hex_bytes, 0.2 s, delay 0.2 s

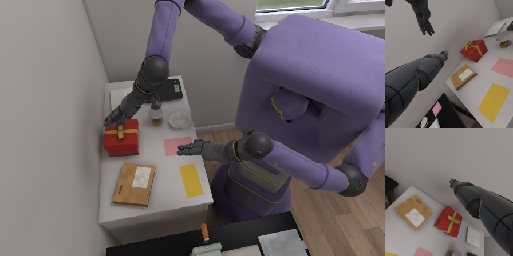R -162 575 470, 12 99 0, -99 12 -9, 27, tips 51 88 63, 26 130 84, 7 130 84. L 60 663 388, -22 97 5, 96 23 -14, 27, tips 51 -88 63, 26 -130 84, 7 -130 84. Camera 1721, 2 79 62, 100 -3 0

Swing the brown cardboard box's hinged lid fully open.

7FC8228DB800800800AC280080080080080080080080080080282B8DC80081B7FAABF800800800800800800800800800
